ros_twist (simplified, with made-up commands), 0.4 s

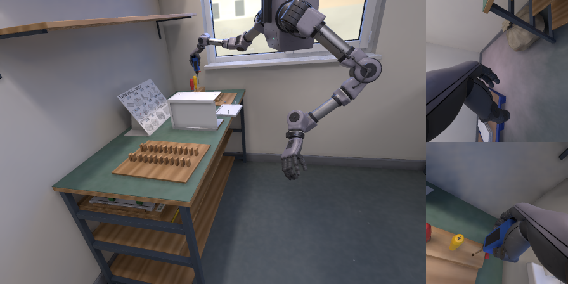R 506 -744 1085, 3 0 -100, 88 -48 3, 35, tips 3 22 123, 22 69 125, 5 74 126, -14 78 122, -32 67 110. L 108 502 816, -31 47 -83, -88 -48 6, 65, tips 15 -6 124, 24 -87 125, 5 -87 125, -14 -86 122, -36 -87 109. Base. Camera 439 1276 1417, 0 -88 -47, -99 6 -11

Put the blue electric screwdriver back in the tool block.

right_twist: {linear: {x: 0.000, y: -0.001, z: -0.030}, angular: {x: 0.00, y: 0.00, z: 0.00}}
right_gripper: {position: 0.019}
right_thumb: {thumb_x: 0.000, thumb_y: 0.000, thumb_z: 0.000}
right_index: {index_x: 0.000, index_y: 0.000, index_z: 0.000}
right_middle: {middle_x: 0.000, middle_y: 0.000, middle_z: 0.000}
right_ring: {ring_x: 0.000, ring_y: 0.000, ring_z: 0.000}
right_little: {little_x: 0.000, little_y: 0.000, little_z: 0.000}
left_twist: {linear: {x: 0.000, y: 0.000, z: 0.000}, angular: {x: 0.00, y: 0.00, z: 0.00}}
left_gripper: {position: 0.065}
left_thumb: {thumb_x: 0.000, thumb_y: 0.000, thumb_z: 0.000}
left_index: {index_x: 0.000, index_y: 0.000, index_z: 0.000}
left_middle: {middle_x: 0.000, middle_y: 0.000, middle_z: 0.000}
left_ring: {ring_x: 0.000, ring_y: 0.000, ring_z: 0.000}
left_little: {little_x: 0.000, little_y: 0.000, little_z: 0.000}
cmd_vel: {linear: {x: 0.000, y: 0.000}, angular: {z: 0.000}}
